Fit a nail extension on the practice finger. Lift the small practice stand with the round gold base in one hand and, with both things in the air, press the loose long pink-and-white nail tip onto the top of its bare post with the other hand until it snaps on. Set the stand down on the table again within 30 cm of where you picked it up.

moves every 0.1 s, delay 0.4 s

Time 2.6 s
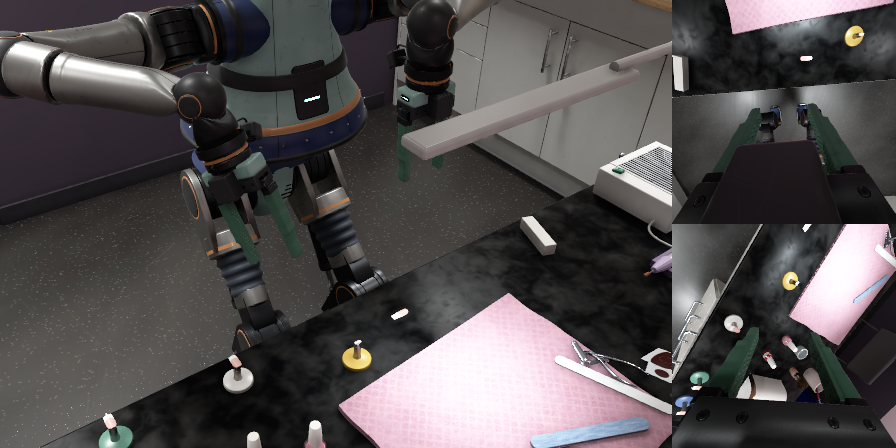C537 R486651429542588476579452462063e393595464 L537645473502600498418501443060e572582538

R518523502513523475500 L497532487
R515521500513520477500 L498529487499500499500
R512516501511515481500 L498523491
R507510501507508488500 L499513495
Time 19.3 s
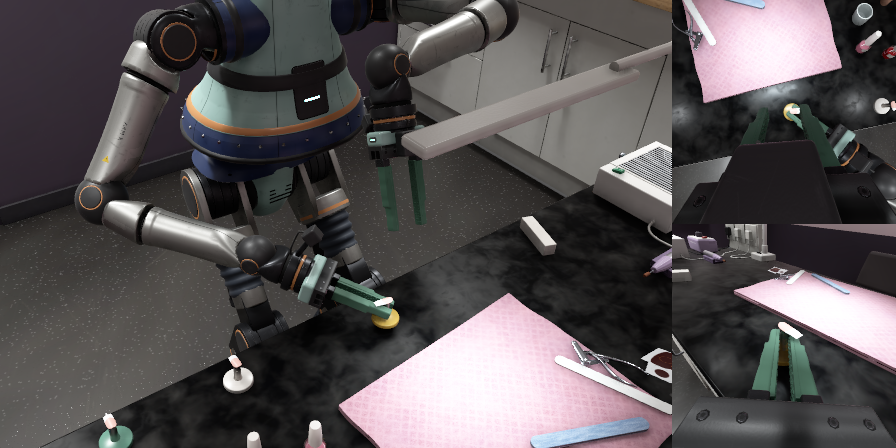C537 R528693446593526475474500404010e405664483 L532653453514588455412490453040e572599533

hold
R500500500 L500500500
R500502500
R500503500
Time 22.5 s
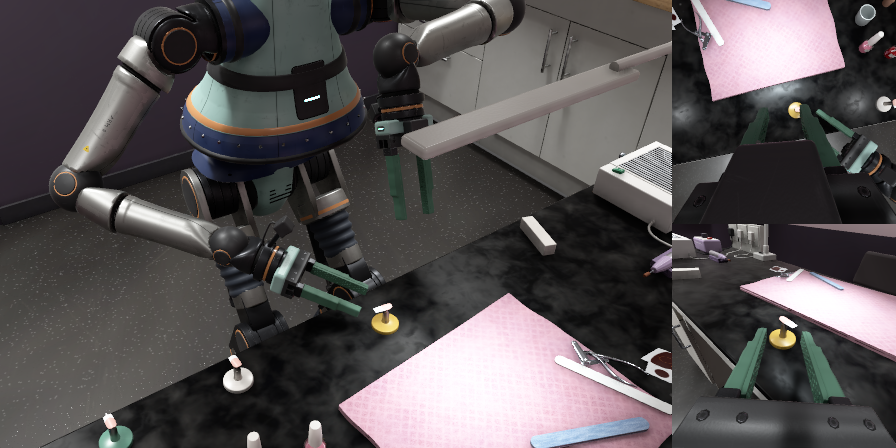C537 R514688450593526474474500404043e391658488 L534651455514588455412490453040e575597535

R499495500
hold
hold
hold
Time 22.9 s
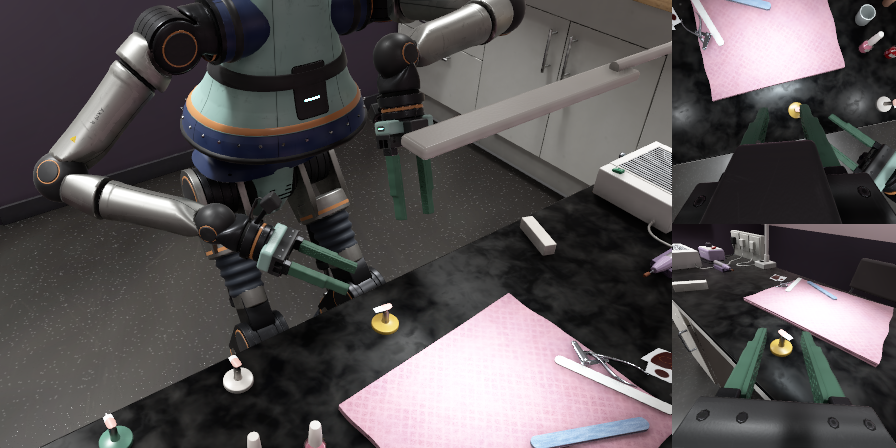C537 R512678451593526474474500404043e388655488 L534651455514588455412490453040e575597535

hold
hold
hold
hold
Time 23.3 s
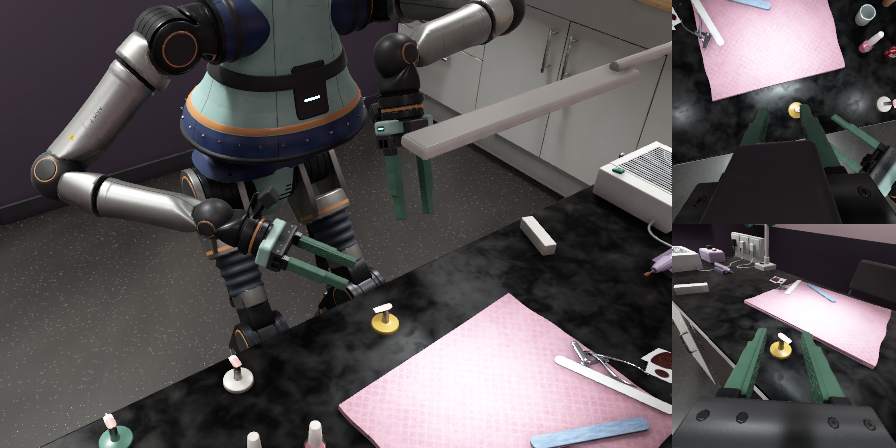C537 R511677451593526474474500404043e388655488 L534651455514588455412490453040e575597535

hold
hold
hold
hold
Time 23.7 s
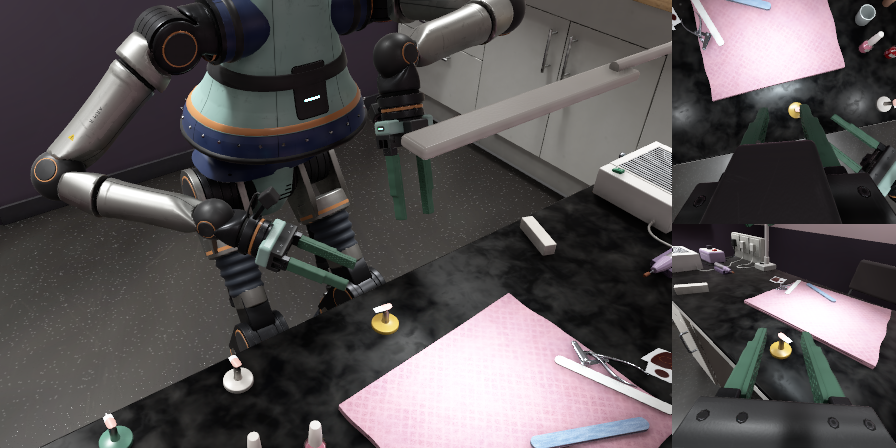C537 R511677451593526475474500404043e388655488 L534651455515588455412490453040e575597535

hold
hold
hold
hold
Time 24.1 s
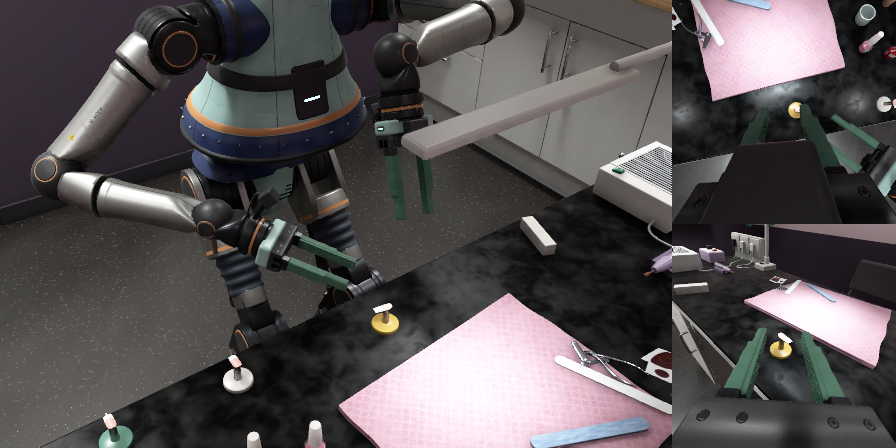C537 R511677451593526475474500404043e388655488 L534651455514588455412490453040e575597535

done
